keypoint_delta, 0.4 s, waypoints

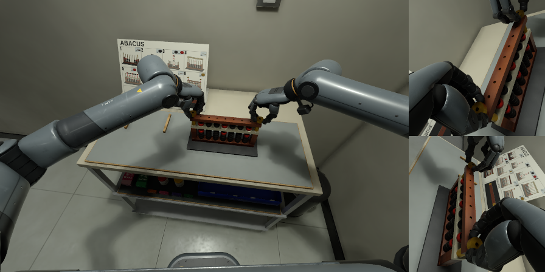R 195 455 432, 1 100 1, -85 1 53, 16, tips 17 31 123, 25 63 125, 6 65 125, -13 40 59. L -40 454 463, -1 100 1, -72 0 -69, 17, tips 17 -30 123, 25 -63 124, 6 -64 124, -13 -41 59. Camera 635, 0 79 62, 100 0 0

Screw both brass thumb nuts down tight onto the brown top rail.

R499500503475501497520500501t502515495i499492497m500492497r500502498 L497499502505501523496500478t500487496i499507498m500506498r500500499
